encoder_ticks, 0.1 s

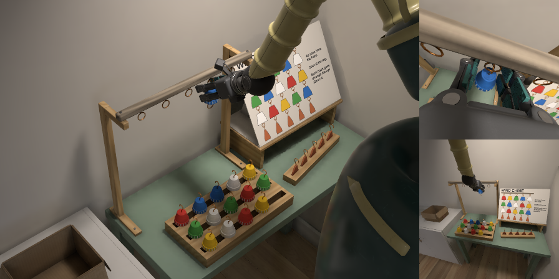R joints 136 -3 11 116 8 34 -10, 836 -85 398, 80 12 -58, 15 -99 0, 44. Torso joints 827. Camera -308 685 1403, 63 -42 -66, -55 -83 1
3601,2013,2171,3363,2135,2433,1938,44,827

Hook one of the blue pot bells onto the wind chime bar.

3592,2012,2170,3360,2134,2440,1938,36,827
